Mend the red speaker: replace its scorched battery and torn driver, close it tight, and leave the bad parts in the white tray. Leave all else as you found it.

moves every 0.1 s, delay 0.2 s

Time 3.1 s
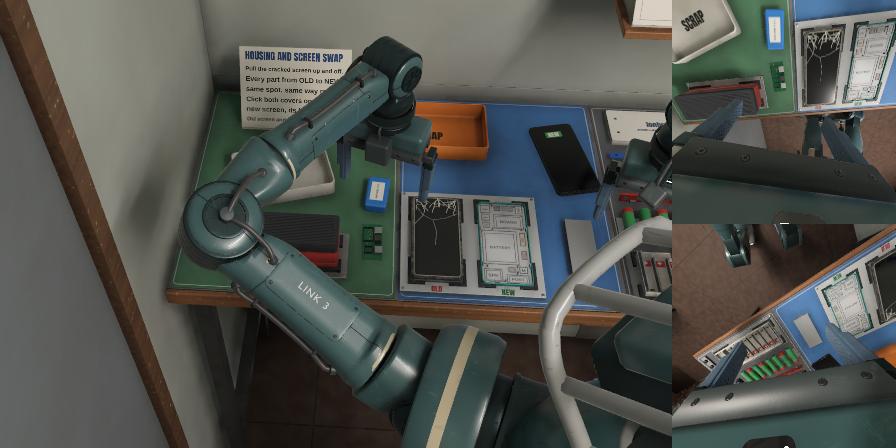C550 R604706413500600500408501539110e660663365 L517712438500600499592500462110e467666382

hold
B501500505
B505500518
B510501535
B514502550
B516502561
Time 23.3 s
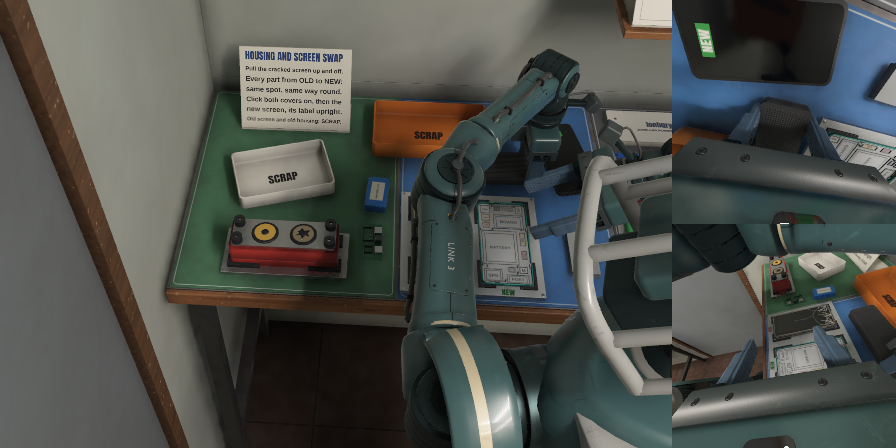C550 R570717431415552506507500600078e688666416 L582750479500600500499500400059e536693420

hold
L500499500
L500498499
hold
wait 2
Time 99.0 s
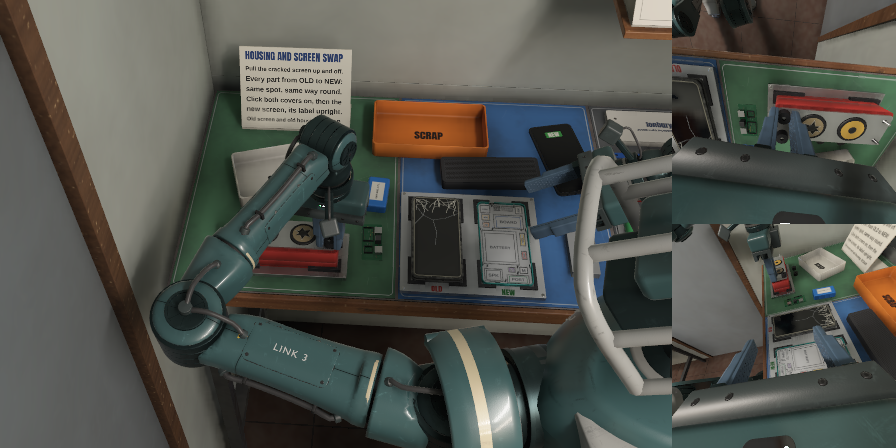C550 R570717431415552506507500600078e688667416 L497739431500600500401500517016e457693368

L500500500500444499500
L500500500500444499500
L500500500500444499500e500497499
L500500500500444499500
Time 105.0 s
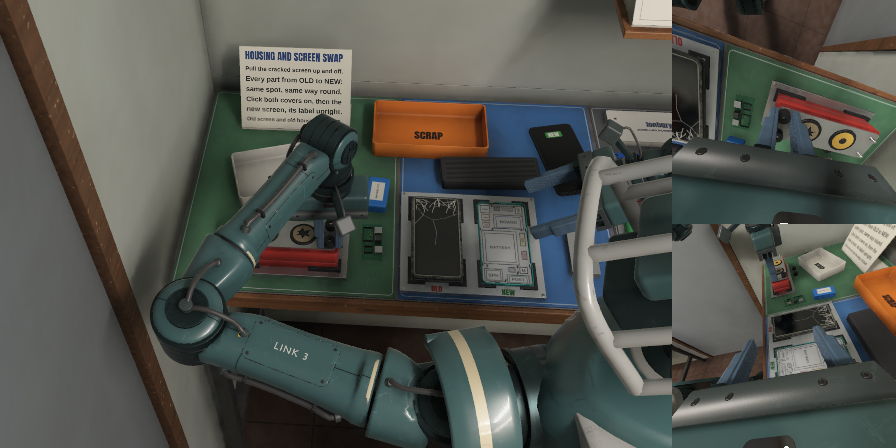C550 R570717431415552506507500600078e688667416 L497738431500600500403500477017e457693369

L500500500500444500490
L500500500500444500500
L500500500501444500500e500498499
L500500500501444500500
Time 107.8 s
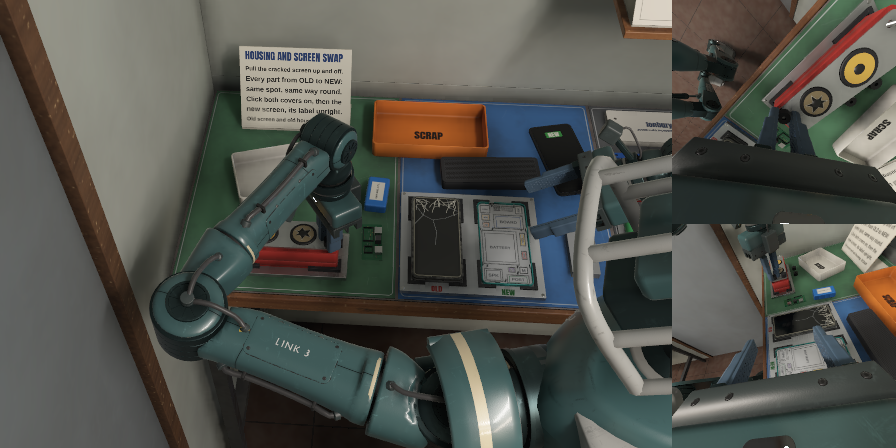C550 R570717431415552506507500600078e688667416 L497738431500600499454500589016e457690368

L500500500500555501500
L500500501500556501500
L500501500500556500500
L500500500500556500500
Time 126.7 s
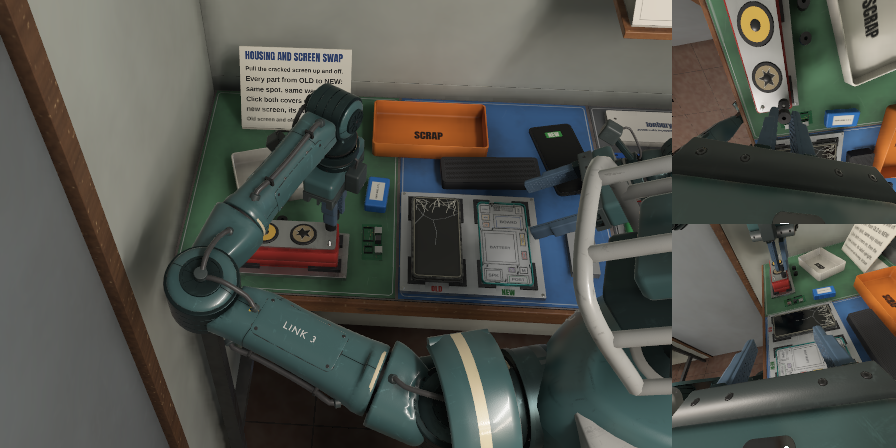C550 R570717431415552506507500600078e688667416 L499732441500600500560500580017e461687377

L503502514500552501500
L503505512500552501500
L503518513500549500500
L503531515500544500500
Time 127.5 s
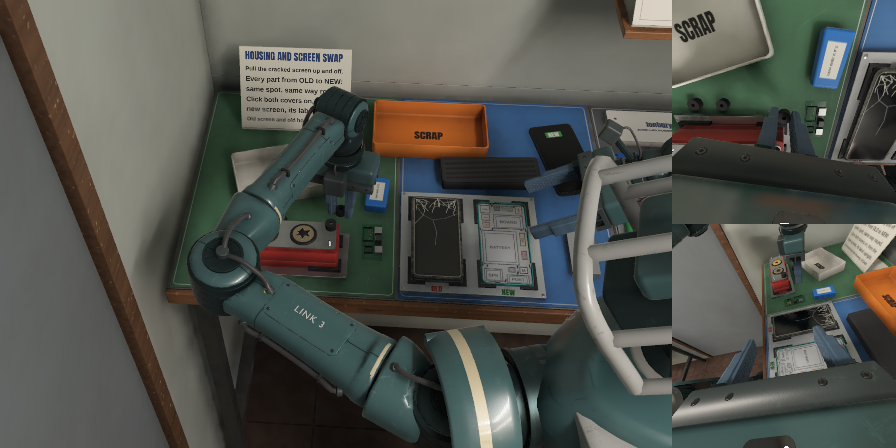C550 R570717431415552506507500600078e688667416 L501746452500600500595500469017e465694386

L500506500
L500504499
hold
hold
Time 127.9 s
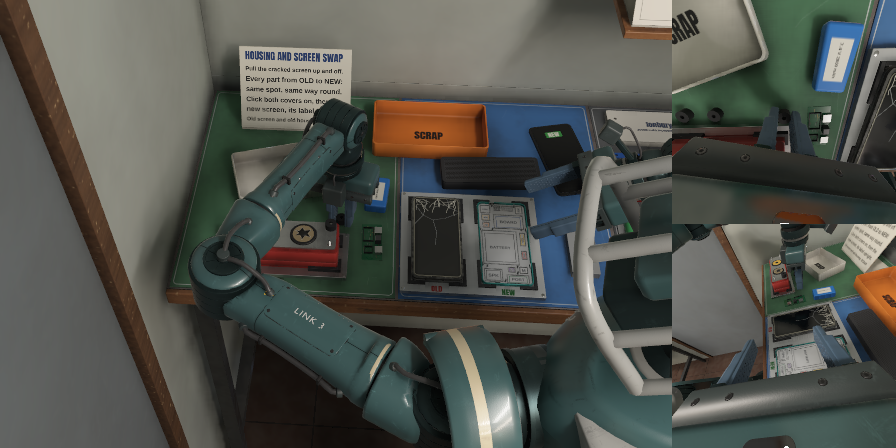C550 R570717431415552506507500600078e688667416 L501750451500600500595500468017e465695385

hold
L500503500e499497498
L499506500
L499506499
L500505499500500501510
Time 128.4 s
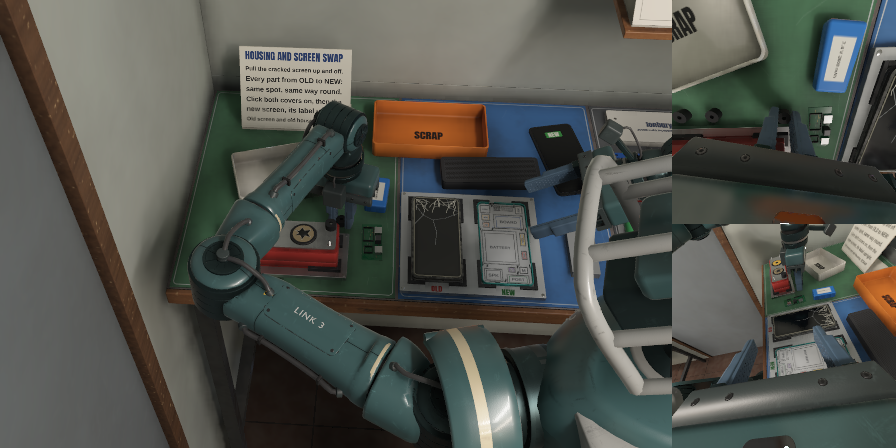C550 R570717431414551506507500600078e688667417 L501751451500600500595500468017e465695385

L500503500501500501508
hold
hold
hold
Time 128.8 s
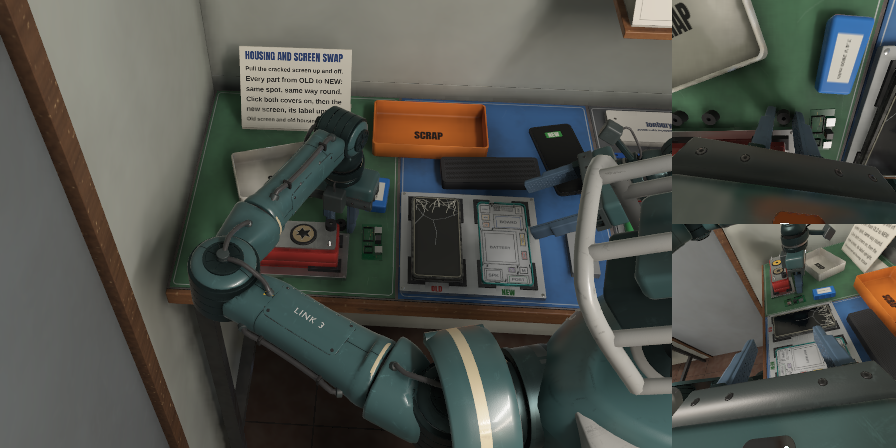C550 R570717431415552506507500600078e688667417 L501753451500600501595501469025e465695385

hold
L500499500
L500497500
L500494500
L500492500
L500490500
L500487500499501500500
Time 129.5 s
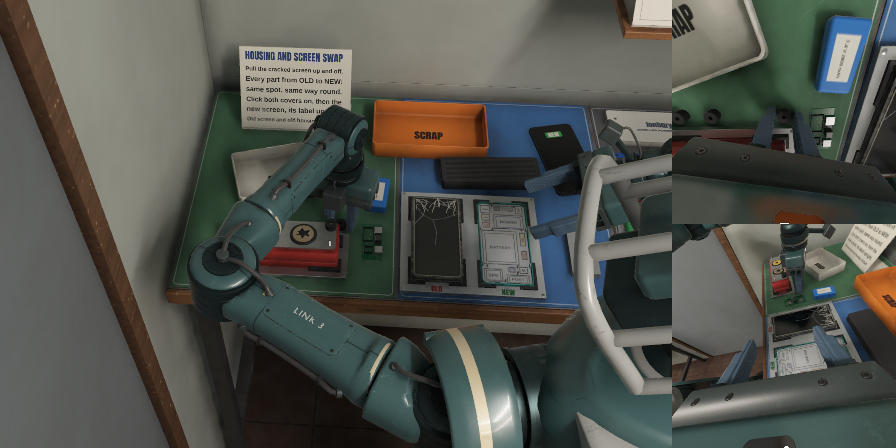C550 R570717431415552506507500600078e688667417 L501751451500600501595501469025e465695385

L500481499499506500500
L500475498500513500500
L498470495500529500500
L497470492500544500500
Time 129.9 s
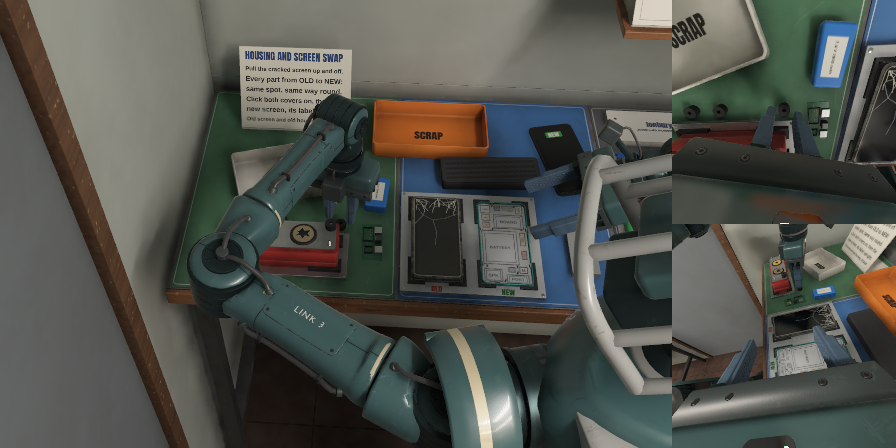C550 R570717431415552506507500600078e688667417 L501744451500600500593500462025e465692385

L497480492500551500500e497493493
L498492494500553501500e498496495
L499499494500553501500e498499496
L498500494499553500500
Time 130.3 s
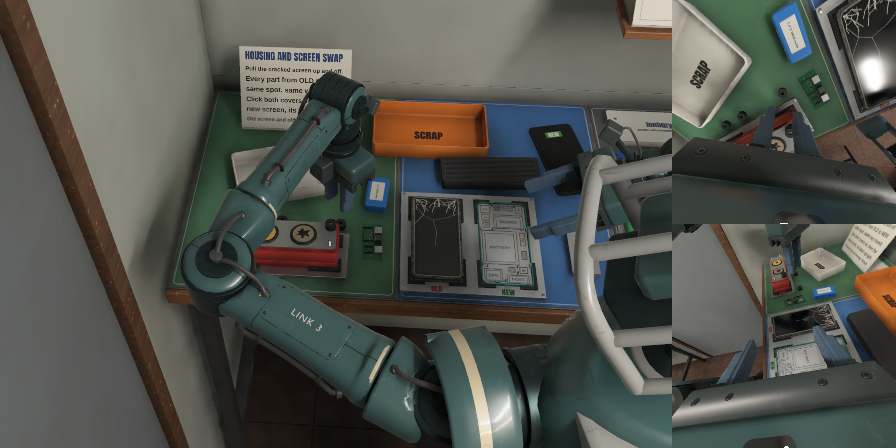C550 R570717431415552506507500600078e688667417 L500734448500600501551500414025e464689382

L497499494499552500500
L498500493500553500500
L498500493500553500500
L498500493500553501500e497499494
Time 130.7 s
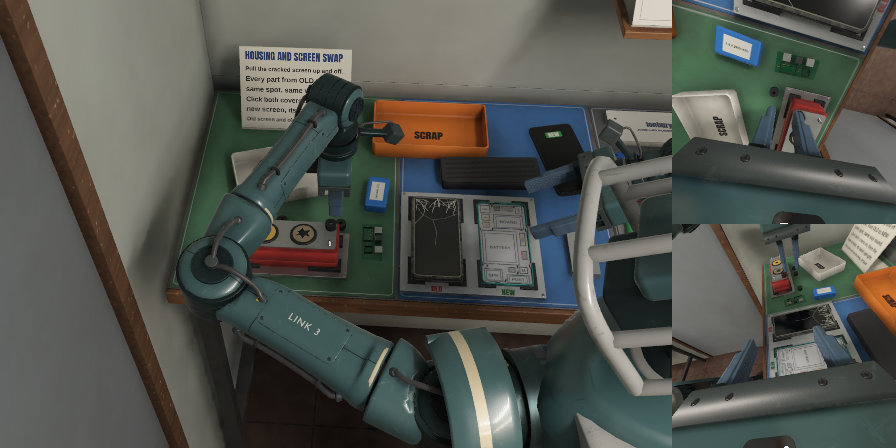C550 R570717431415552506507500600078e688667416 L499733446500600500475500403025e463691380

L497499493500553501500
L498499493500553500500
L498500493500551500500
L498500494500547500500
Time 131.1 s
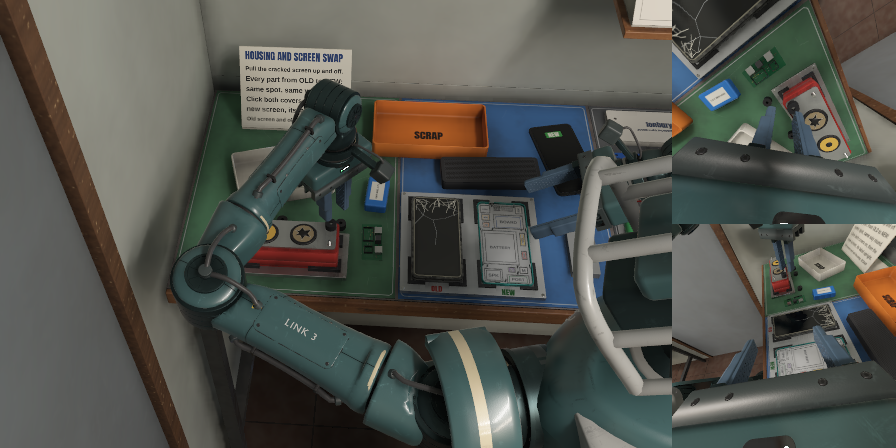C550 R570717431415552506507500600078e688667416 L498733442500600500413500450025e461691378

L498500495500535500500
L499500497500522500500
L499500499500511500500
hold
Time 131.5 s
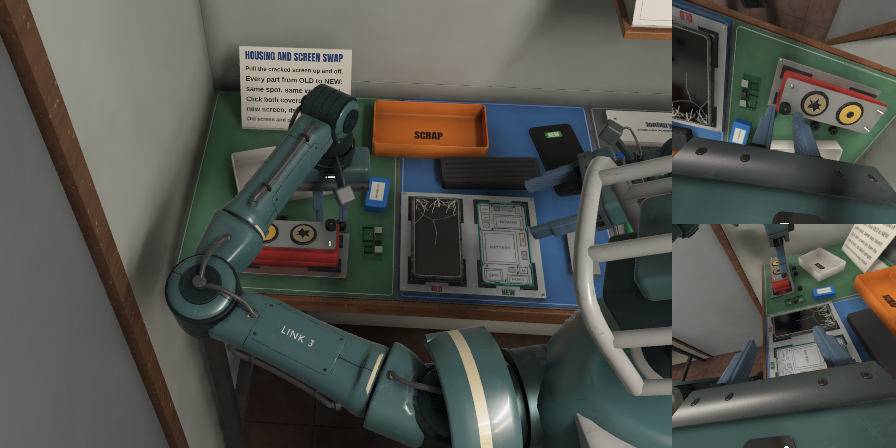C550 R570717431415552506507500600078e688667416 L497733440500600500400500509025e460693376

L500500500
hold
hold
L500503500500501501500e500496499
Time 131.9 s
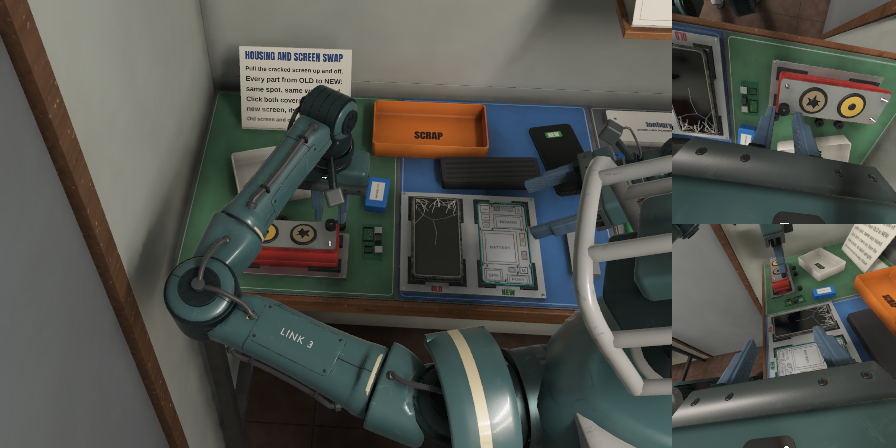C550 R570717431415552506507500600078e688667416 L497733440500600500401501515025e460693376

L500507500500502501500e500497499
L500509500500502500500e499501498
L500510500e499505499
L500509500
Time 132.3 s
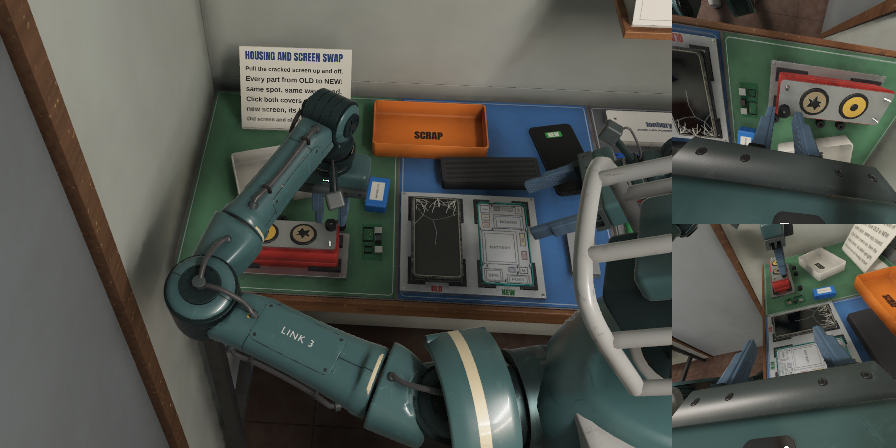C550 R570717431415552506507500600078e688667416 L497735440500600500401500517025e460692376

L500507500
hold
L500501500
L500500500500500500475
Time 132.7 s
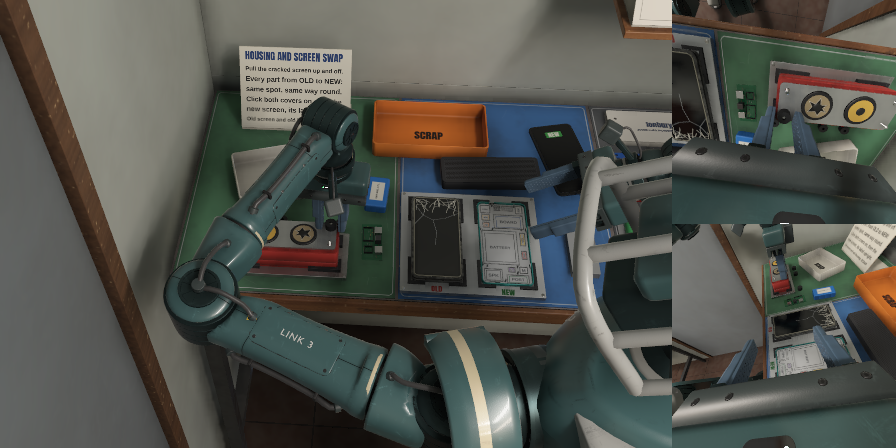C550 R570717431415552506507500600078e688667416 L497738440500600500401500517025e460694376

hold
hold
hold
hold
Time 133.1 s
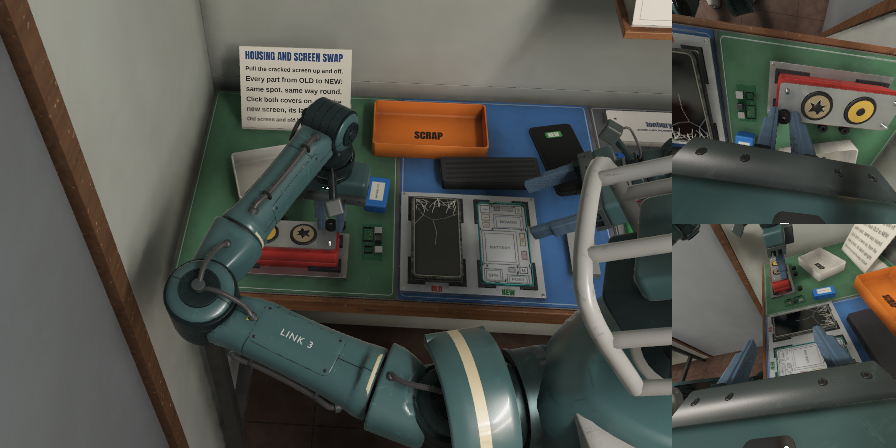C550 R570717431415552506507500600078e688667416 L497738440500600500401500517016e460694376

hold
L500500500500477500500
L500500500500454500500
L500500500500445500500
L500500500500444499500e500496499
Re500499500 L500500500501443499500
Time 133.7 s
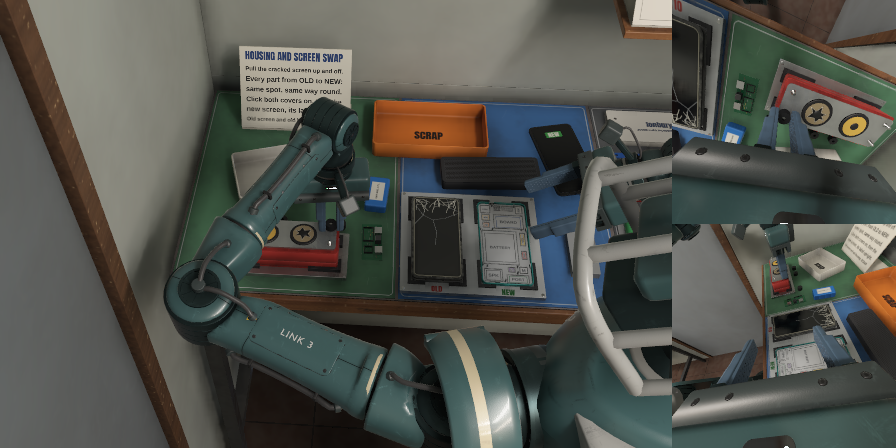C550 R570717431415552506507500600078e688667416 L497738440500600500403500474016e460694376

L500500500501444499500
L500500500500445499500
L500500501500444499500
L500500501500443500500
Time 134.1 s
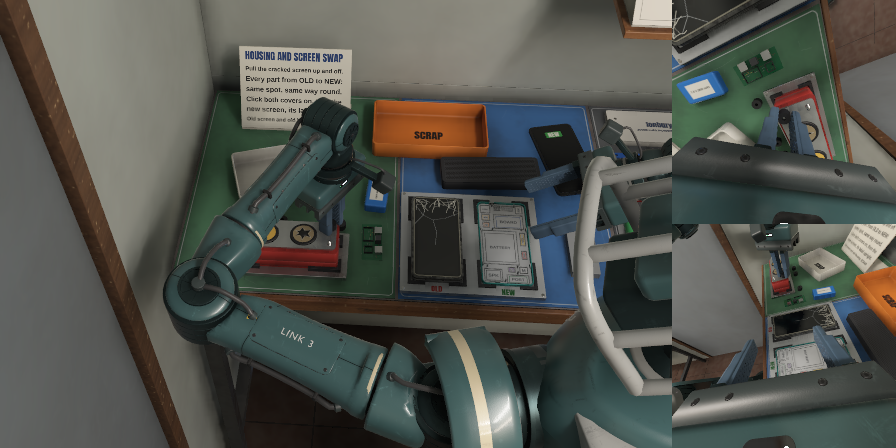C550 R570717431415552506507500600078e688667416 L497738440500600500455500411016e460693375

L500500500501444500500e500496499
L500500500501445500500
L500500500501445500500
L500500500500444500500
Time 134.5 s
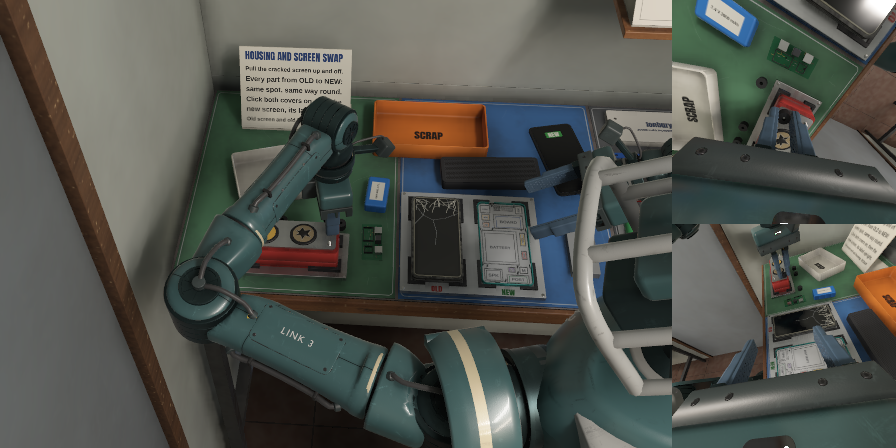C550 R570717431415552506507500600078e688667416 L497738440500600500536500407016e460692375

L500500500501444500500
L500500500501444500500e500497499
L500500500500444500500
L500500500500445500500
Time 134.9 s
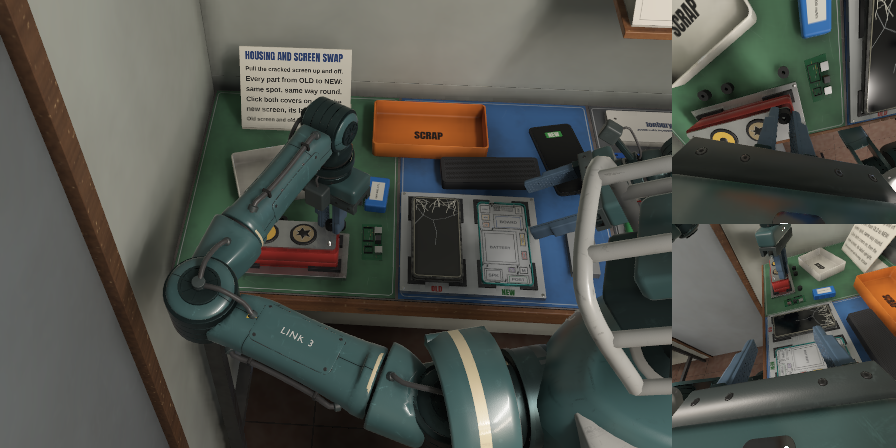C550 R570717431415552506507500600078e688667416 L497738440500600500594500465016e460692375

L500500500501444500500e500497499
L500500500501444500500
L500500500500444500500
L500500500500445500500
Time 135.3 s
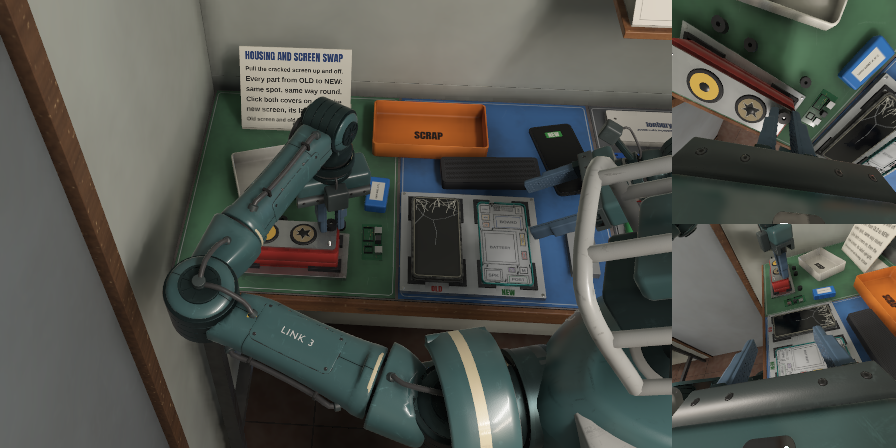C550 R570717431415552506507500600078e688667416 L497738440500600500589500546016e460691375

L500500500501444500500e500497499
L500500500501444500500
L500500500501444500500
L500500500501444500500e500497499
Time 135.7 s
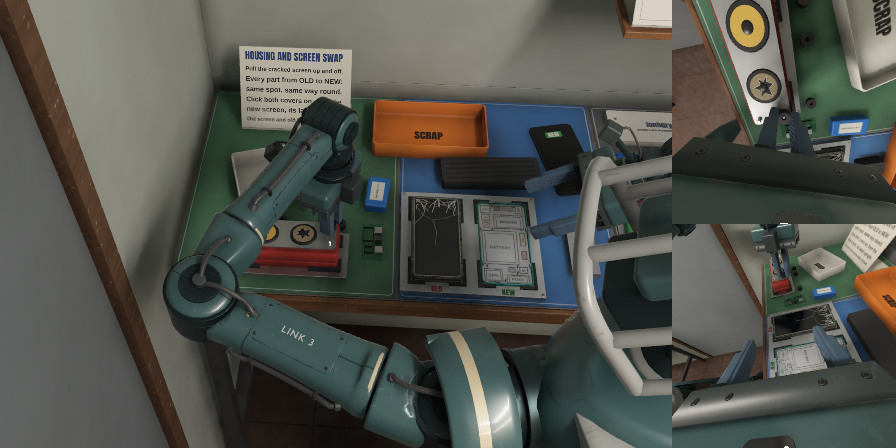C550 R570717431415552506507500600078e688667416 L497738440500600500526500597016e460690375

L500500500501448500500
L500500501500467500500
hold
L500500500501498500500
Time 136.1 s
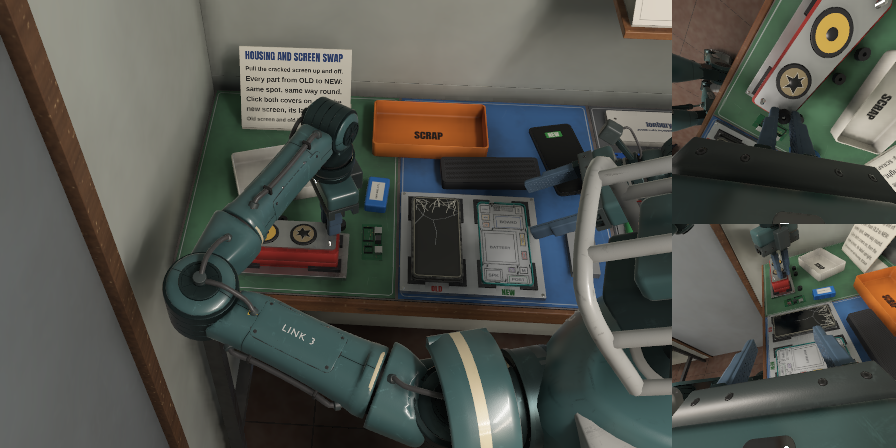C550 R570717431415552506507500600078e688667416 L497738440500600500451500587016e460690375

L500500500
hold
hold
hold
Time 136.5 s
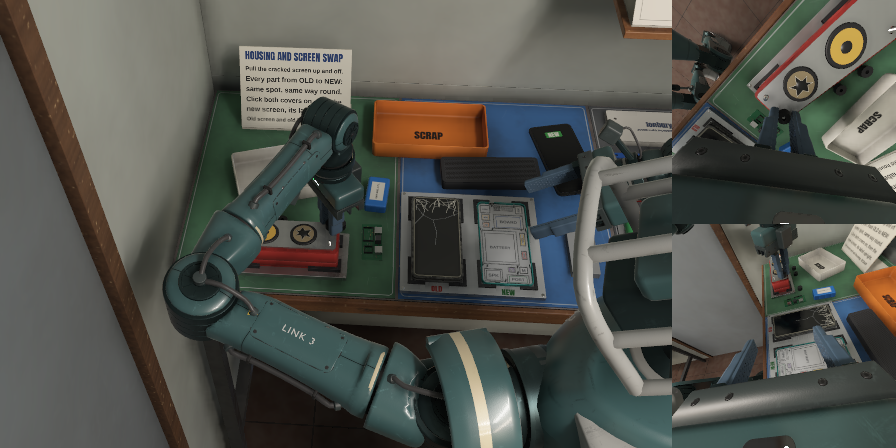C550 R570717431415552506507500600078e688667416 L497738440500600500447500585016e460690375

L500500501500524500510
L500500501500547500505
L500500500501555500500e499501498
L500501499501555500500
L500500500500556501500
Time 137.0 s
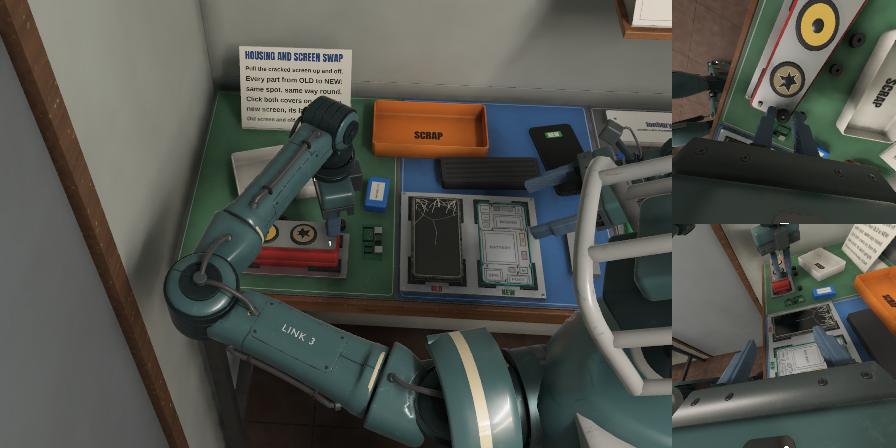C550 R570717431415552506507500600078e688667416 L497738440500600500499500600021e460690375

L500500500499556501500e501500502
L500500500500556500500
L500500500500556500500
L500500500500555500500
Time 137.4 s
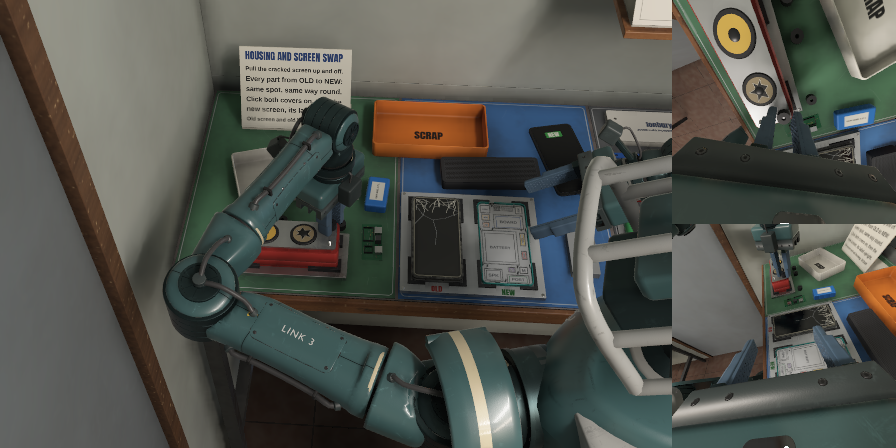C550 R570717431415552506507500600078e688667416 L497738440500600500574500567021e460691375

L500500500500555501500e500500500
L500500500500556501500
L500500500500556501500
L500500500499556500500e501500502
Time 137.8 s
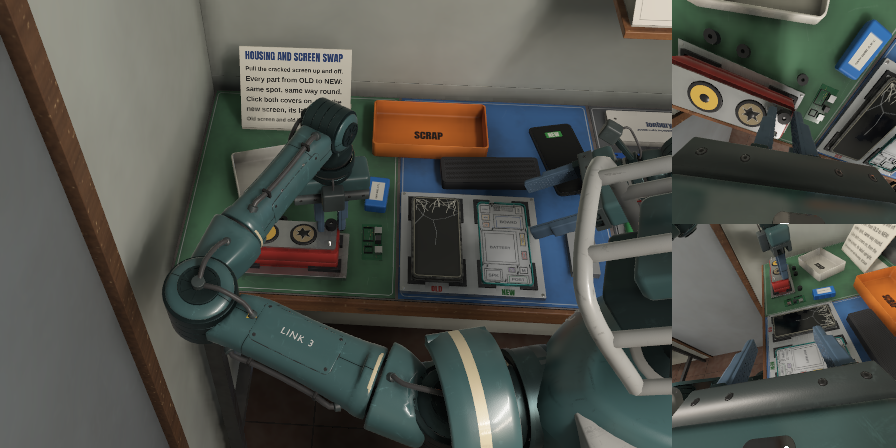C550 R570717431415552506507500600078e688667416 L497738440500600500600500490021e460692375

L500500500499555500500
L500500500500555501500
L500500500500556501500
L500500500500556500500e500500500
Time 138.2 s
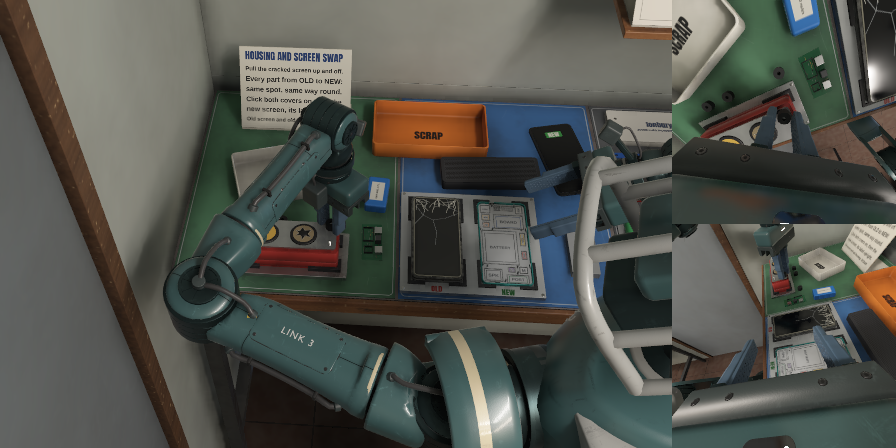C550 R570717431415552506507500600078e688667416 L497738440500600500560500420021e460693375

L500500500500556500500
L499500500500556500500
L500500500500556500500
L500500500500556500500e500500500
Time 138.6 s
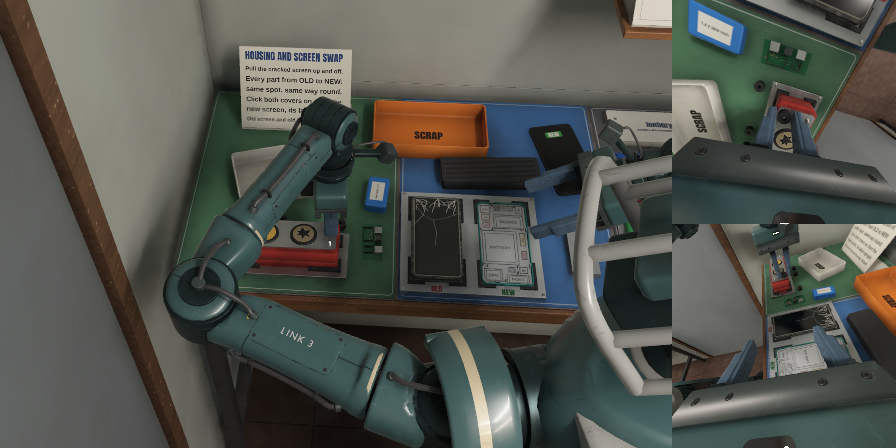C550 R570717431415552506507500600078e688667416 L497738440500600500481500402021e460693375

L500500500500556501500
L500500500500555501500
L500500500500555500500e500500500
L500500500500556500500
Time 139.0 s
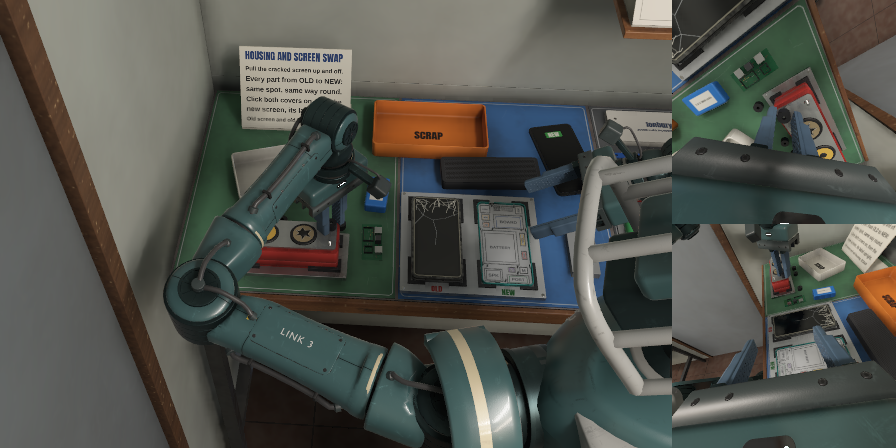C550 R570717431415552506507500600078e688667416 L497738440500600500414500449021e460694376

L500500500500553500500
L500501500500533500500
L500500500500508500490
L500499500500478500500
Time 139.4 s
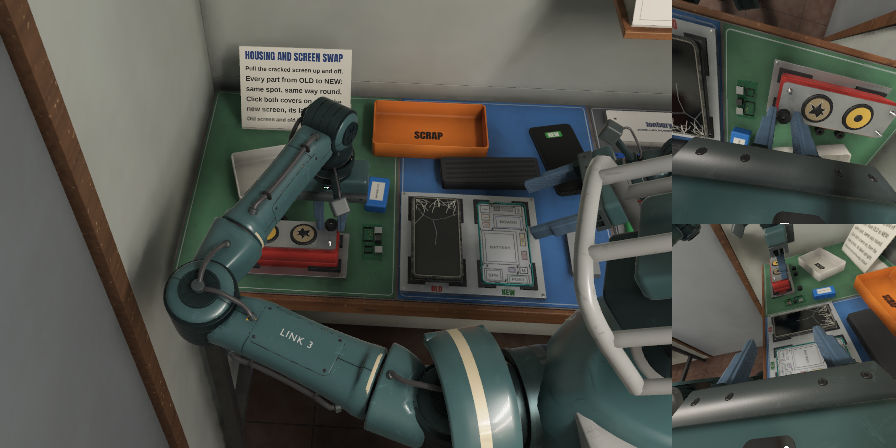C550 R570717431415552506507500600078e688667417 L497738440500600500401500516021e460694376

L500500500500456500500e500496499
L500500500500446500500
L500500500500444500500
L500500500500444500500
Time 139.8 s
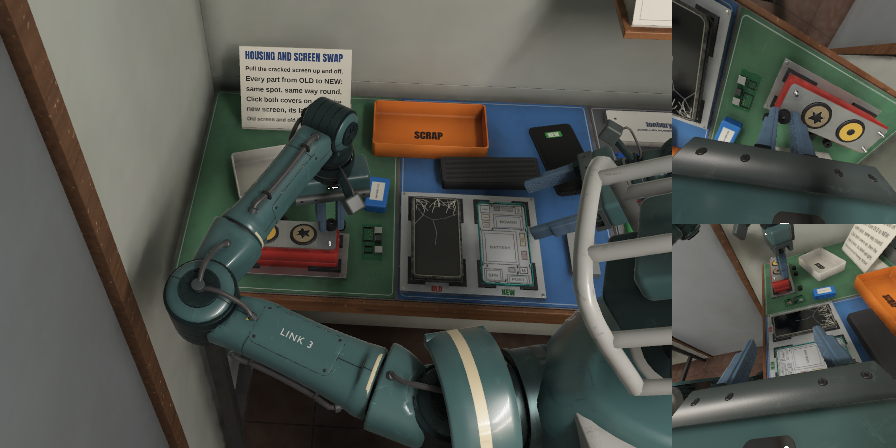C550 R570717431415552506507500600078e688667416 L497738440500600500407500464017e460694376

L500500500500445500490e500498500
L500500500500444500500
L500500500501444499500
L500500500501445499500e500498499
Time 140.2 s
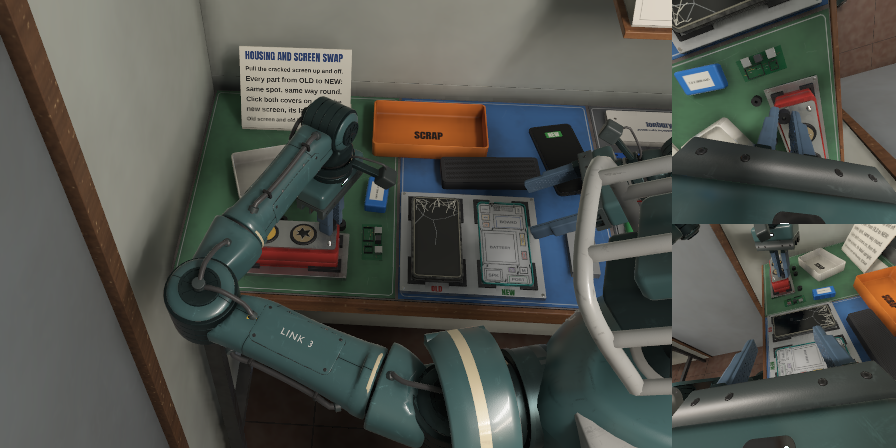C550 R570717431414551506507500600078e688667417 L497738440500600499465499406016e460693376

L500500500500444499500
L500500500500444500500
L500500500501444500500e500497499
L500500500501444500500
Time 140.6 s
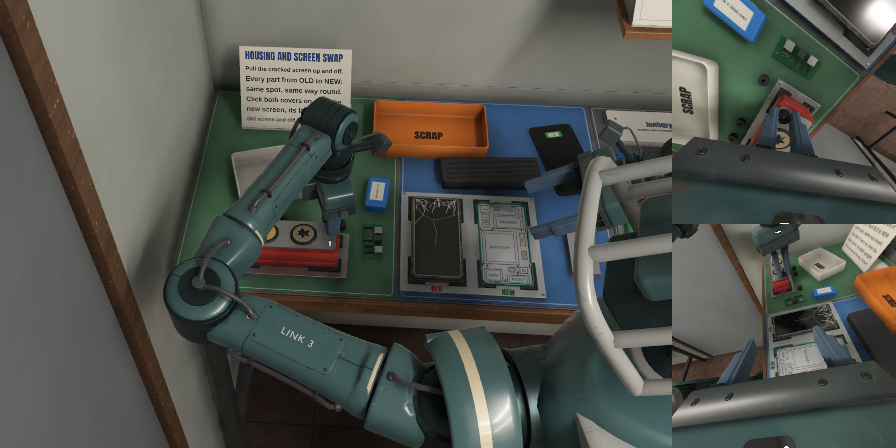C550 R570717431415552506507500600078e688667416 L497738440500600499546499411016e460693376

L500500500501444500500
L500500501501445500500
L500500501501445500500e500496499
L500500501501444500500
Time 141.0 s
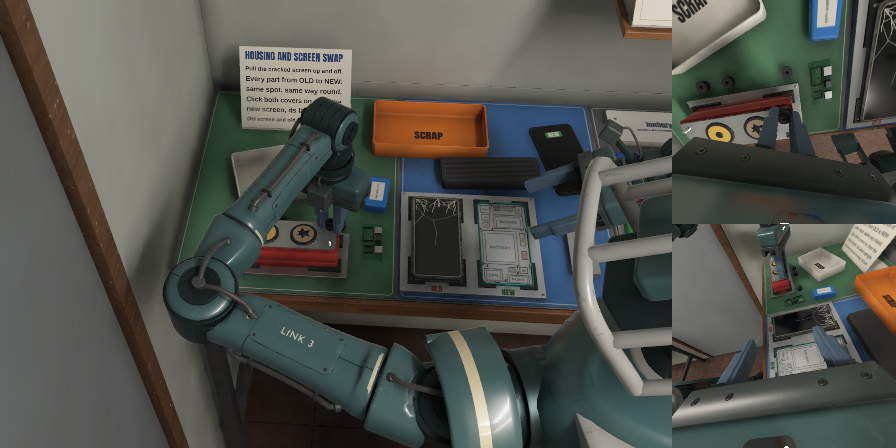C550 R570717431415552506507500600078e688667416 L497738440500600500597500474016e460692375

L500500500501444500500
L500500500501444500500
L500500500501444500500e500497499
L500500500501444500500
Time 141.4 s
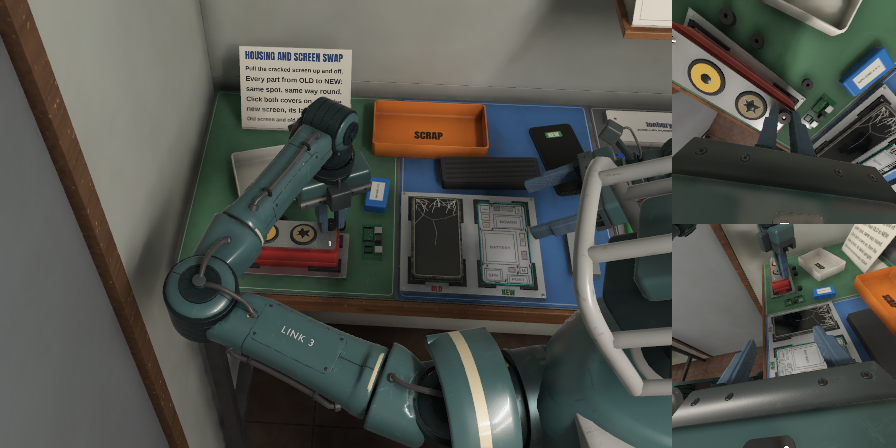C550 R570717431415552506507500600078e688667416 L497738440500600500584500554016e460691375

L500500500501444499500
L500500500501444499500
L500500501500444500500e500495499
L500500501500444500500
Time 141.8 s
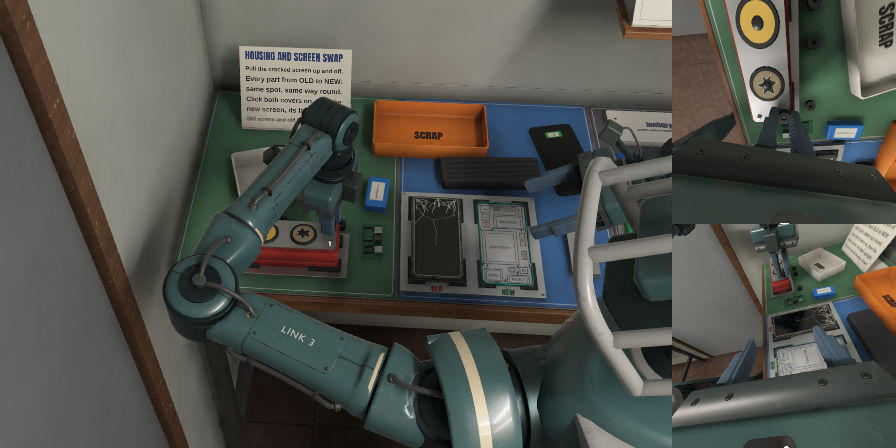C550 R570717431415552506507500600078e688667416 L497738440500600500516500599016e460691375

L500500500501448500500
L500500500501468500500
L500500500501488500500
hold
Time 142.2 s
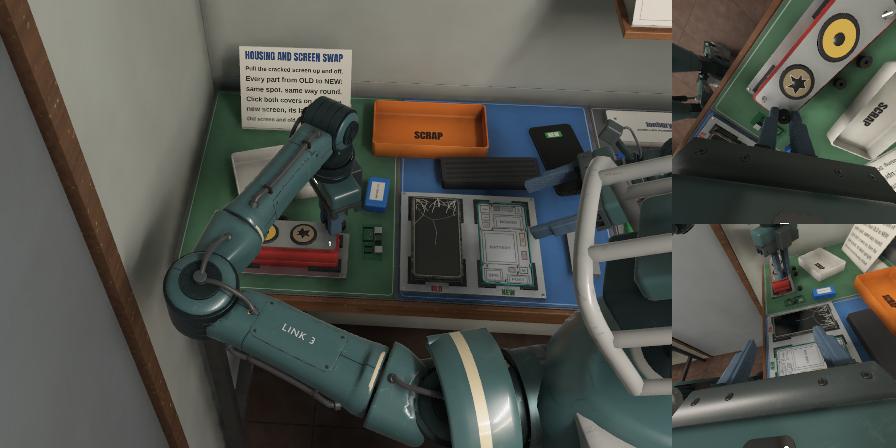C550 R570717431415552506507500600078e688667416 L497738440500600500449500586016e460690375

hold
L500500500500524500510
L500500500500547500505
L500500501501555500500e499500498
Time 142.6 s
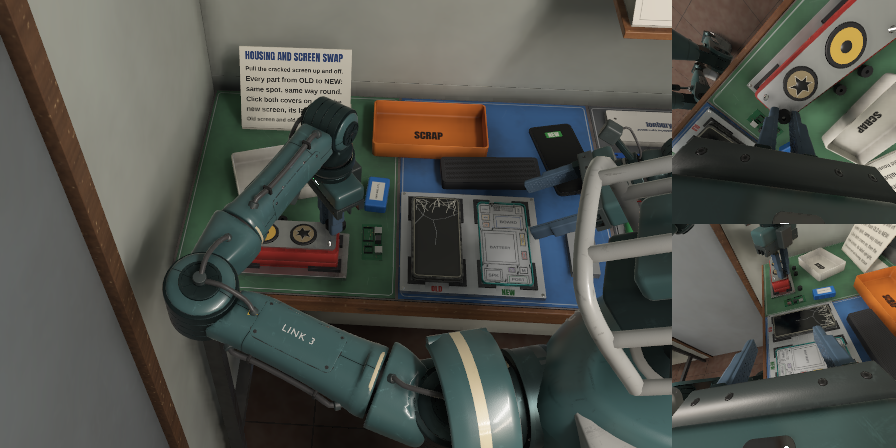C550 R570717431415552506507500600078e688667416 L497738440500600499459500591019e460690375

L500500500500555501500
L500500500500556501500
L500501500500556500500
L500500500500555500500e500501500
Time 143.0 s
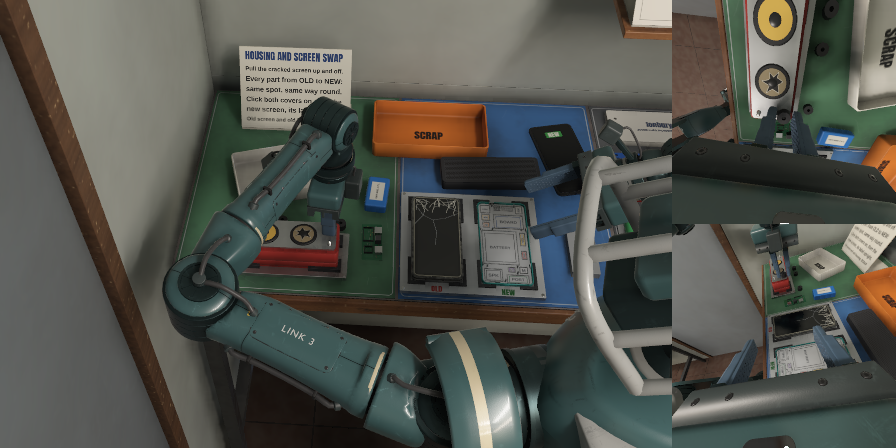C550 R570717431415552506507500600078e688667416 L497738440500600500541500591021e460691375

L500500500500556501500
L500500500500556501500
L500500500499556500500e500500500
L500500500499556500500
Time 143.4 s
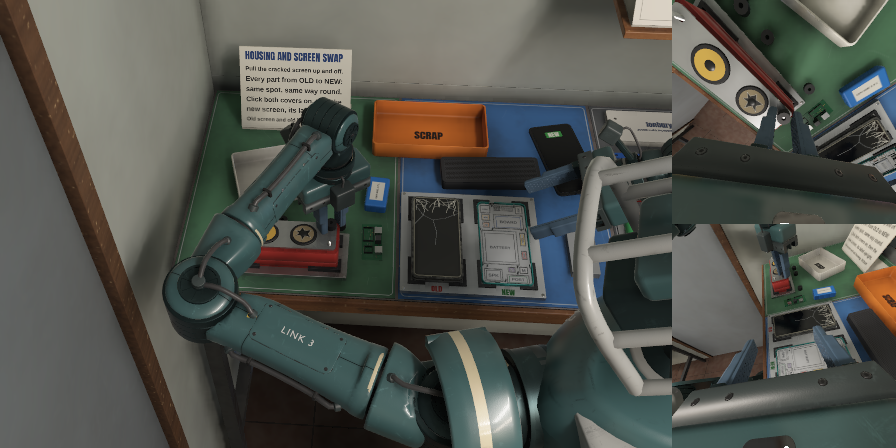C550 R570717431415552506507500600078e688667416 L497738440500600501595500532021e460692375

L500499500500556501500
L500500500500555501500
L500500500500555500500e500500500
L500500500500556500500
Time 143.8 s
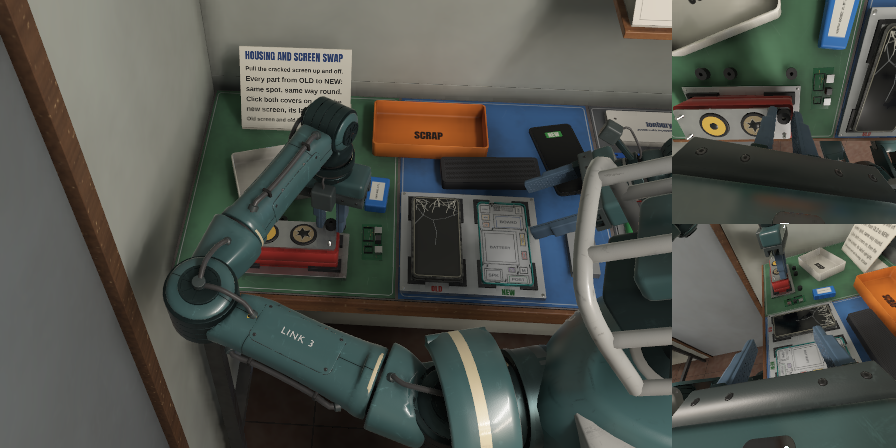C550 R570717431415552506507500600078e688667416 L497738440500600500587500451021e460692375

L500500500500556501500
L500500500500555501500
L500500500500556500500e500499500
L500500500500556500500
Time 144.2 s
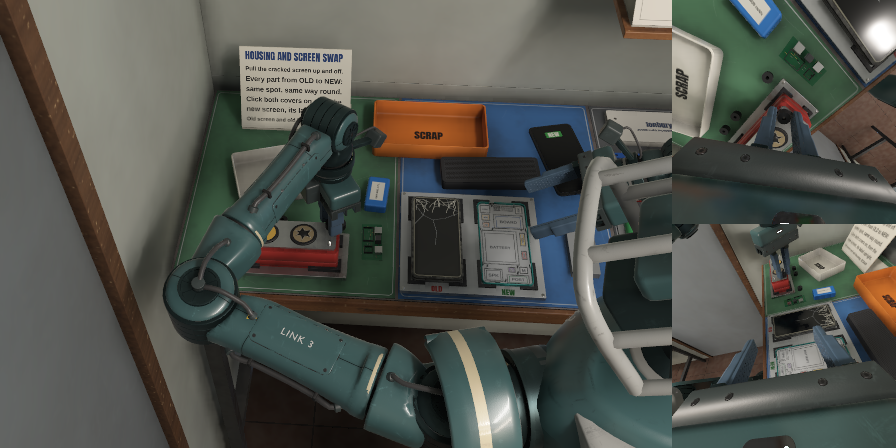C550 R570717431415552506507500600078e688667416 L497738440500600500522500402021e460693375

L500500500500556501500
L500501500500556501500
L500500500500555500500e500501500
L500500500500555500500
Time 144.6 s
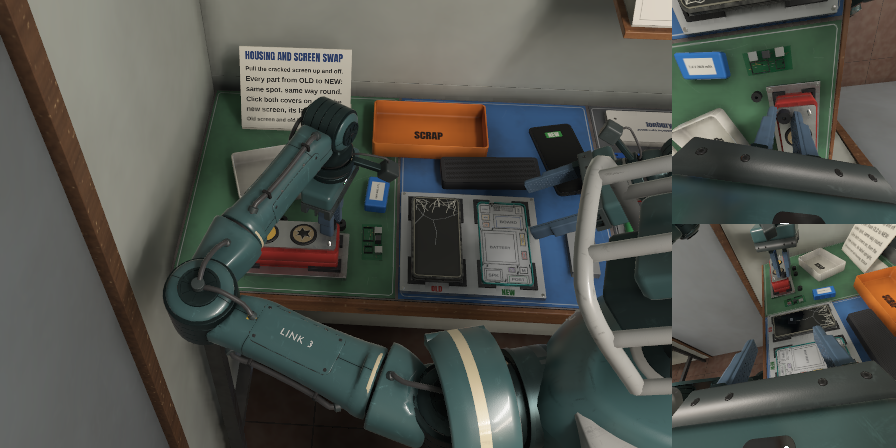C550 R570717431415552506507500600078e688667417 L497738440500600500442500419021e460694376

L500500500500556501500
L500500500500556501500e500500500
L500500500500552500500
L499500500500532500500
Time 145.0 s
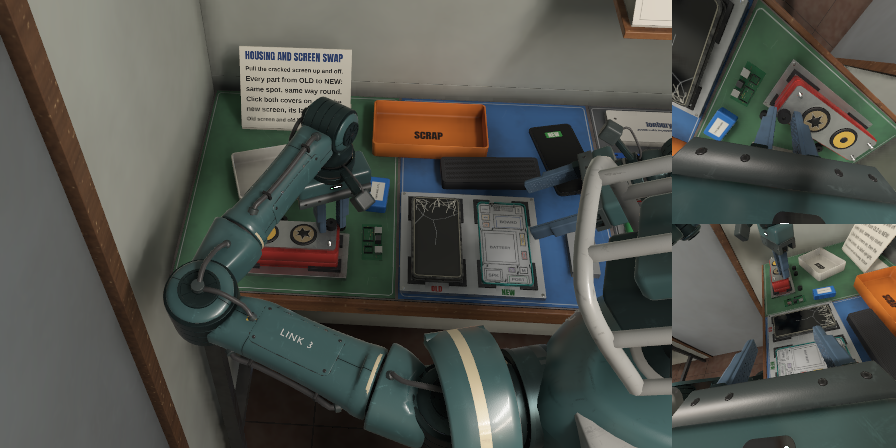C550 R570717431415552506507500600078e688667417 L497738440500600500401500488021e460694376

L499500500500508500490
L500500500500479500500
L500500500500456500500e500496499
L500500500500446500500
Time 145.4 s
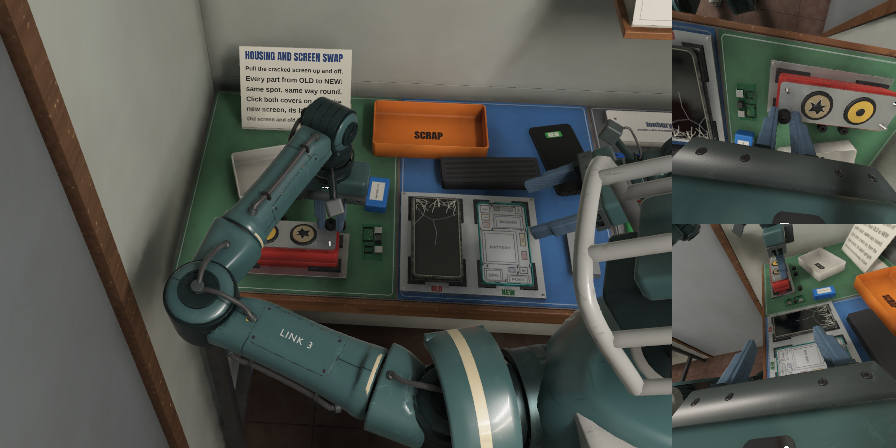C550 R570717431415552506507500600078e688667416 L497738440500600500400500503017e460694375

L500500500500444500500
L500500500500444499490
L500500500500444499500
L500500500500444499500e500496499
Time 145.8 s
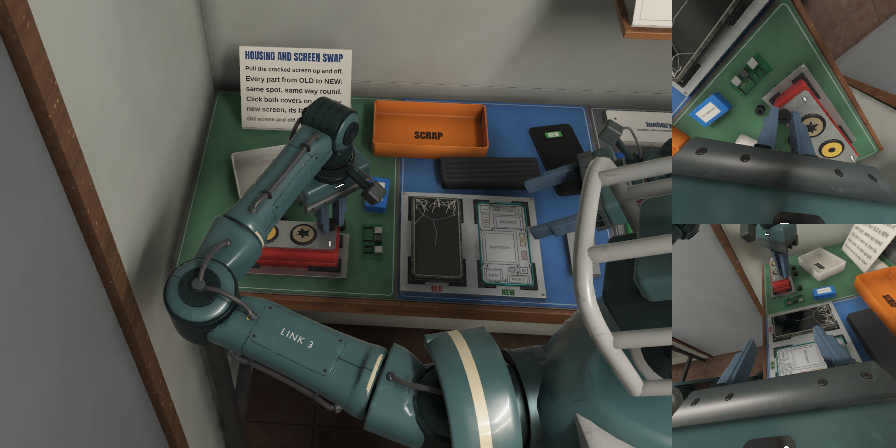C550 R570717431415552506507500600078e688667416 L497738440500600500429500429016e460694376

L501500500500444499500
L501500500501444499500
L500500500501444499500
L500500500501445499500e500497499
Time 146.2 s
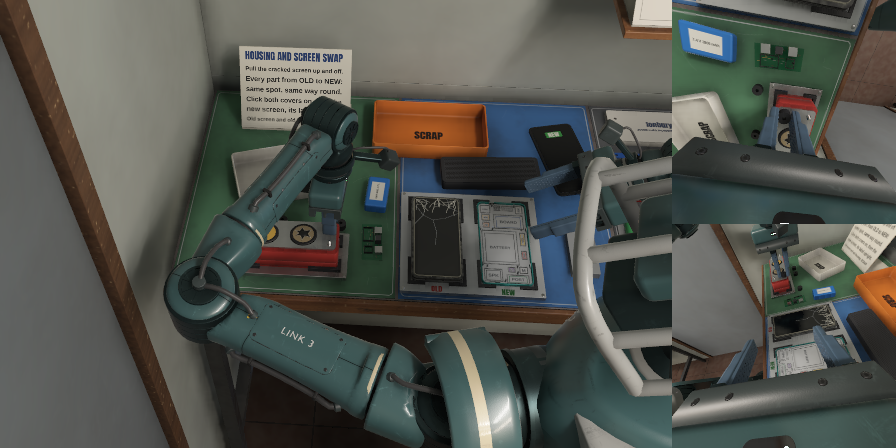C550 R570717431415552506507500600078e688667416 L497738440500600500506500400016e460693375

L500500501500444499500
L500500501500444499500
L500500500501444500500
L500500500501444500500e499496497
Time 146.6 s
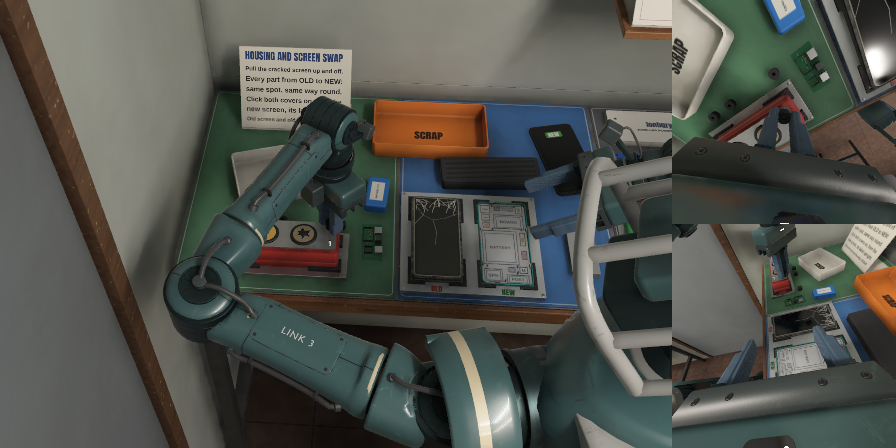C550 R570717431415552506507500600078e688667416 L497738440500600499578499437016e460692375

L500500501501444500500
L500500501501444500500
L500500500501445500500
L500500500501445500500
